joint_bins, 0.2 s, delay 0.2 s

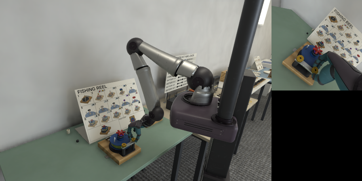R joints 2 72 17 136 26 -70 -5, 352 48 108, 4 0 -100, 96 -28 4, 18, tips 14 28 125, 24 61 126, 6 62 125, -10 41 57, -22 41 51. Torso joints 938. Base. Camera 17 856 732, 36 -86 -35, -91 -41 6

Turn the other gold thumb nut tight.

138 134 152 101 195 120 142 9 128 128 128 128 128 128 128 128 128 128 128 128 128 128 128 128 128 128 128
